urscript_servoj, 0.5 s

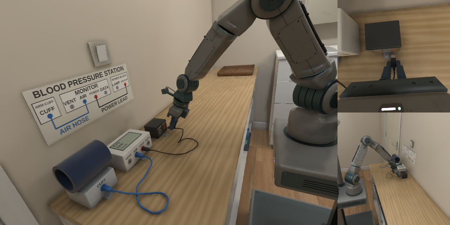R joints -47 31 -39 117 45 18 -25, 581 116 839, 42 1 -91, 1 -100 0, 14. Torso joints 418. Base. Camera 221 728 1210, 48 -79 -39, -88 -46 -14
servoj([-0.8160, 0.5409, -0.6859, 2.0358, 0.7767, 0.3192, -0.4295])
rq_move(223)
set_torso([0.418])
set_base([0.000, 0.000, 0.0000])

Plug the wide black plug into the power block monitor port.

servoj([-0.7966, 0.5630, -0.6805, 1.9986, 0.7755, 0.3370, -0.4282])
rq_move(255)
set_base([0.000, 0.000, -0.0002])
